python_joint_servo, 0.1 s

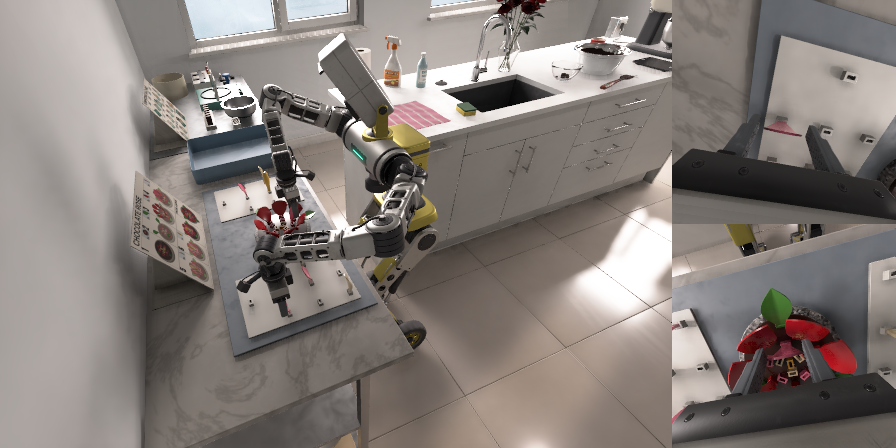R joints 117 21 -115 113 -68 69 82, 352 -49 104, -5 0 -100, 1 100 0, 50. L joints 104 50 -112 82 101 -80 29, 509 313 79, 0 0 -100, -2 -100 0, 64. Torso joints 321. Base. Camera 569 965 895, -27 -71 -65, -92 39 -5
right.servo_j([2.036, 0.372, -2.005, 1.969, -1.192, 1.197, 1.431])
right.gripper.move(0.050)
left.servo_j([1.809, 0.868, -1.959, 1.434, 1.754, -1.392, 0.504])
left.gripper.move(0.064)
torso.move(0.321)
base.move(0.000, 0.000, 0.000)

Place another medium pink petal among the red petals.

right.servo_j([2.031, 0.371, -2.009, 1.970, -1.198, 1.192, 1.434])
right.gripper.move(0.046)
left.servo_j([1.809, 0.869, -1.959, 1.436, 1.753, -1.391, 0.504])
